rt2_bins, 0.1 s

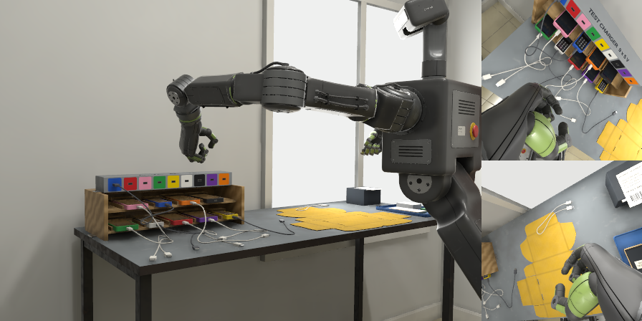R 470 -420 267, -3 91 -42, 55 -33 -77, 8, tips 17 31 107, 18 64 108, 7 43 74, -10 40 66, -22 39 59. L 470 416 266, -5 -90 -42, -55 -33 77, 6, tips 17 -32 106, 18 -62 108, 6 -43 74, -10 -40 66, -21 -39 59. Base. Camera -507 1285 303, 70 -71 -5, -71 -70 1

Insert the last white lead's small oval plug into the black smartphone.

0 128 128 128 128 128 128 233 128 128 128 128 128 128 128 128 128 128 128 128 128 128 128 128 128 128 128 128 128 239 128 128 128 128 128 128 128 128 128 128 128 128 128 128 128 122 106 136
